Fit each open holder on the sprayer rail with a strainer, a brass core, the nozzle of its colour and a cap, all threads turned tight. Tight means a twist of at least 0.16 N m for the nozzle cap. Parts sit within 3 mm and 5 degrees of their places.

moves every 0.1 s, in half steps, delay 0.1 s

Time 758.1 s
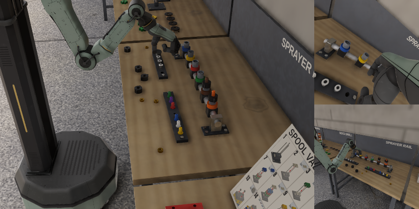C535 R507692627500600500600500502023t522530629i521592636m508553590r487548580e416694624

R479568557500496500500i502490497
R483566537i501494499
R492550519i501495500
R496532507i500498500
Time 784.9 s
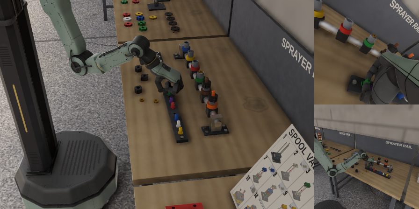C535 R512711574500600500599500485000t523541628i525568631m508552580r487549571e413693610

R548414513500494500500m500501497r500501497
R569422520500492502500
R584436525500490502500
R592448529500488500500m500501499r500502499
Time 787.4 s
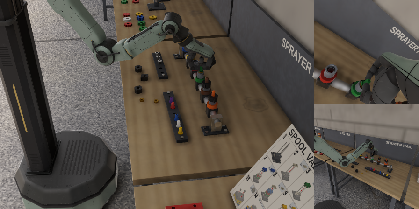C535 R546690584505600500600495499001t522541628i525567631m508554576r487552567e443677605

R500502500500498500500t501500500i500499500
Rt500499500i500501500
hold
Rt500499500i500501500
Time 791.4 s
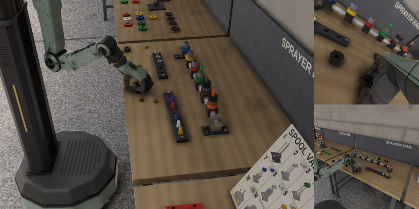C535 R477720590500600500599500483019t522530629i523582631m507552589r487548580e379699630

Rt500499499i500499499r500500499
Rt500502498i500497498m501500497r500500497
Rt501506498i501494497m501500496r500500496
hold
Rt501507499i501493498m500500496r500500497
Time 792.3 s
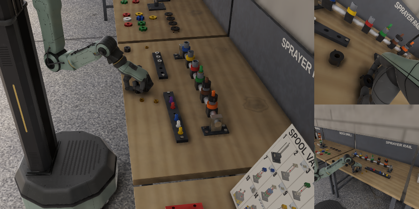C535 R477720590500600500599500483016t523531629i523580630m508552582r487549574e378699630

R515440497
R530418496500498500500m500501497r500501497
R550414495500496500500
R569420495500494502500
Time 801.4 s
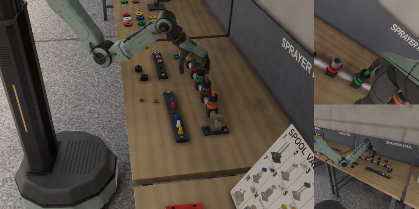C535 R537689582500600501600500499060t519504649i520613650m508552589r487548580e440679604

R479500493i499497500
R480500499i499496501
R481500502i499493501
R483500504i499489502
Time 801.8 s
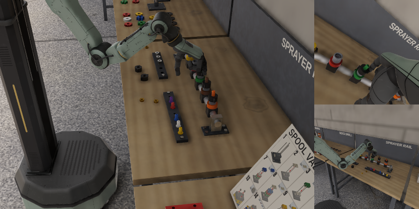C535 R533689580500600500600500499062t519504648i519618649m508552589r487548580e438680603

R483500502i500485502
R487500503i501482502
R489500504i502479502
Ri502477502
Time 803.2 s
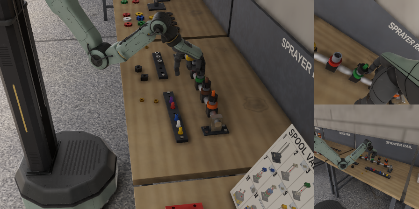C535 R534689579501600500600499498057t519504648i520607650m508552589r487548580e438680603

R505480495i501483499
R498466500t500502500i499493499
R492452508t500506500i499504499
R489452520t500507499i498512500
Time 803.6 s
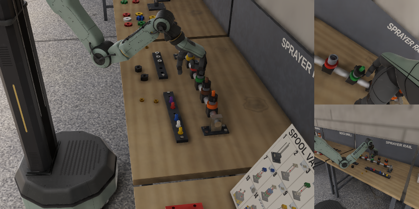C535 R536686578500600500600500499051t519504649i521594650m508552589r487548580e441678601

R481464547500498500500t501510493i499511500
R469478573500496502500t502512485
R460490587500496502500t502511482
R456500593500496500500t502509487
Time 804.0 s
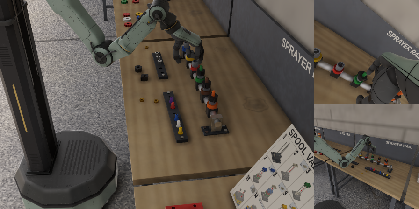C535 R532677585500600500600500500045t520514645i520603650m508552589r487548580e441678605

R456510595500496500500t501508494
R458518595502494502500t501506498
R458522593502494502500t500505499
R458526593t500504499i500499500
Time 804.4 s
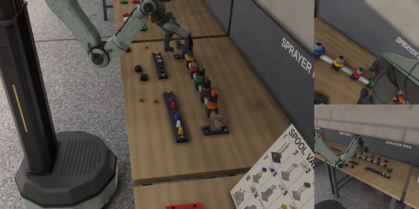C535 R521679608501600500600499504032t522527629i520604650m508552589r487548580e434685615

R459530591502496500500t500502499i500494500m500500499r500500499
R459536589502494500500t499492502i500498500m499500500r500500501
R460542585t500494500i500496495
R463548582500496502500t500499500i500495490m500500501r500500501
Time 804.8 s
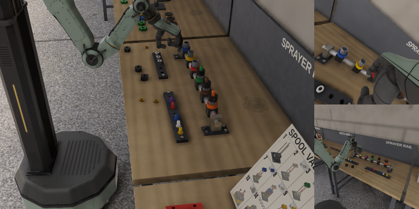C535 R512685628501600500600499507028t522529629i520600650m508552589r487548579e423691624

R464558576t500507499i501492485
R468566569502496500500t500507500i502491485
R476570550t500505500i502491491
R484568533t500502500i502491496
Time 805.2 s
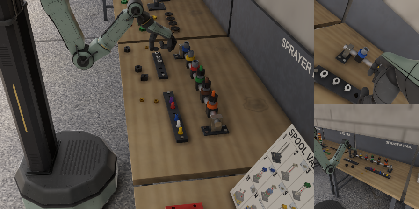C535 R504698645500600500600500509022t522530629i521591635m508552590r487548580e409696629

R492552519i501492499
R499532506
R500514500
Rt500498499i500498499r500500499
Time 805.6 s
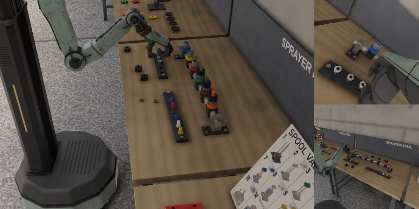C535 R501709649500600500600500510015t522533629i523581630m508552590r487548580e400697629

R500500500t501501499i501496499m500500497r500500497
Rt500499500i500499500m500501500r500500499
R500502500500498500500i500499500
R500510500t500500501i500502501m500500502r500500502
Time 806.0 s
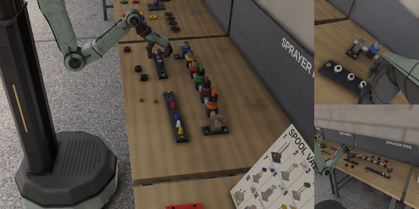C535 R501710649500600500600500510014t522533628i523578630m508552588r487548578e400698629

R500518500i500499500r500500501
R500522500t500505500i500496500
R500522500t500505500i500495500
R500516500t500505500i501496501
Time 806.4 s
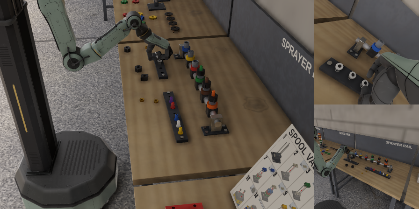C535 R501712649500600500599500510014t522533629i523579630m508552590r487548580e398698629

R500510500i501495501
Rt500499500i501495500
R500502500t500498499i500499499m500500499
Rt500501498i500498498m500500497r500500498
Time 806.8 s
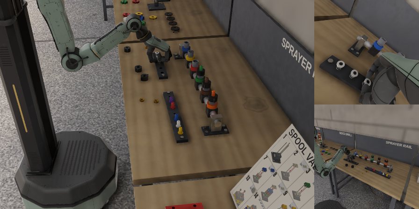C535 R501715649500600500599500510007t522537629i524573631m508552590r487548580e397698629

Rt500505497i500497497m500499496r500500496
Rt501505498m500500496
Rt501505499i501495498m500500496r500500496
Rm500500496r500500497
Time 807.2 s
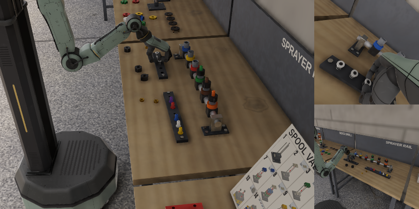C535 R502716649500600500599500510006t522537627i524572630m508552587r487548577e397698629

Rm500500496r500500497
R500498500t500505498m500500496r500501497
R500488500t500506498i500495498m500500496r500501497
R500472498
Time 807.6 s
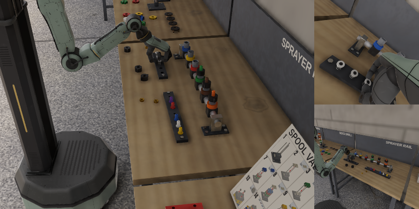C535 R501715649500600500599500510006t523537628i524572630m508552581r487549573e397698629

R505448495i501494498m500501497r500501497
R513430487
R531424470500502500500
R548426453m500501498r500501498
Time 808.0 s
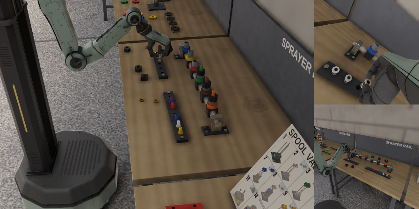C535 R503705648500600500599500510006t522538628i524572630m508553577r487550569e403697629

R561434438500502502500
R567446431500504502500
R572458428
R574468427498504500500
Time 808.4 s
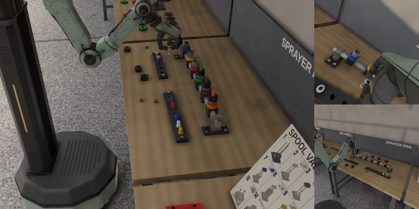C535 R513692638500600501600500509006t522538628i524572630m508554575r487551567e422691627

R575474425
R574480427500502498500
R569488432500504498500
R561496438
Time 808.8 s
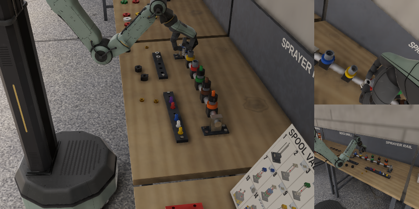C535 R532685620499600501600501506006t522538628i524572630m508554575r487551567e438683620

R542502458
R526506477
R510508492
hold
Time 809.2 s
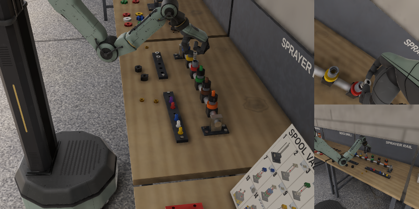C535 R542685610499600501600501505006t522538628i524572630m508554575r487551567e444678615

R500500500
hold
R500500500
hold
R500502502498502498500
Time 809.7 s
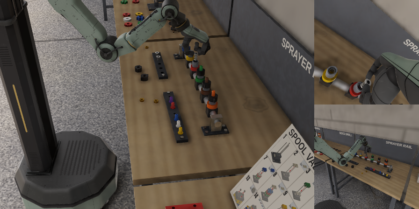C535 R542685609500600500600500505006t522538628i524572630m508554575r487551567e444678615

R499506504
R499510504498500498500t502505499r500501500
R500514502
R500516502
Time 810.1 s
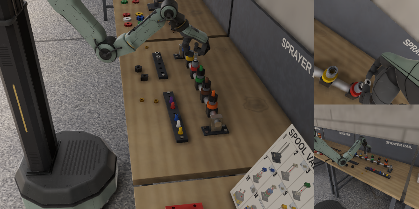C535 R542686610501600500600499504006t522538628i524572630m508554575r487551567e443679616

R500518502
R500516500
R500514500
R500512500
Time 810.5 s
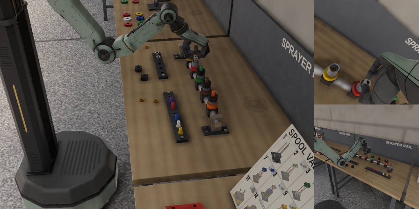C535 R542690610502600499600499504007t523537629i524571630m508554575r487552567e441681616

R500510500
R500508500
hold
hold
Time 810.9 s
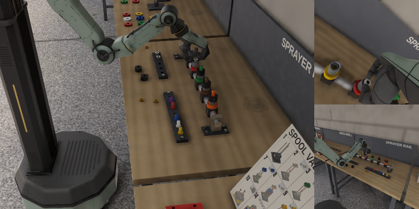C535 R542692610502600499600498504007t523537629i524571630m508554575r487552567e440681617

hold
R500498500500498500500t500503499i500497499
Rt500501500i500499500
R500500500t500499500i500501500
hold
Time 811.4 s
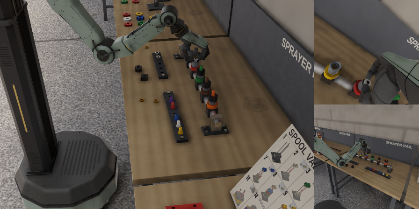C535 R542692610502600499600498505007t523537629i524572631m508554575r487552567e440681617

Rt500499499i500501499
Rt500498500
Rt500494500i499505499m500500501r500500501
Ri499507500m500499506r500498505
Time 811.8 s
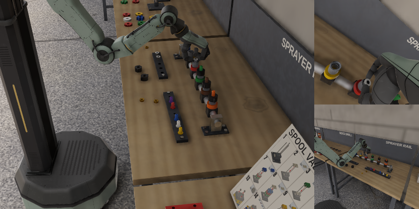C535 R542692610502600499600498505010t523535629i524573630m508554575r487552567e440681617

Rt499498500i499506500m500499507r500499506
Rt500502500m500500507r500499506
R500498500t499502500m500499509r500498508
R497488497500502500500m500500507r500498507
